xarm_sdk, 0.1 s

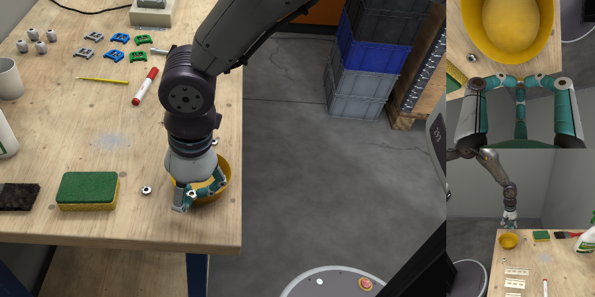R 486 -1 60, 0 0 -100, -66 75 0, 12, tips 0 -13 110, 11 6 111, -11 6 111. Camera 444 342 544, -1 -68 -73, -100 -4 5
arm.set_servo_cartesian([486.0, -1.0, 59.8, -179.9, 0.0, -139.0])
arm.set_gripper_position(87)
arm.move_thumb(0.0, -13.1, 110.4)
arm.move_index(10.9, 6.3, 110.5)
arm.move_middle(-11.1, 6.4, 110.6)

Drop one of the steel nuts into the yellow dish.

arm.set_servo_cartesian([478.9, -31.4, 69.4, -179.8, -0.1, -144.0])
arm.set_gripper_position(0)
arm.move_thumb(0.0, -9.3, 108.0)
arm.move_index(4.6, 2.7, 106.1)
arm.move_middle(-4.7, 2.7, 106.2)
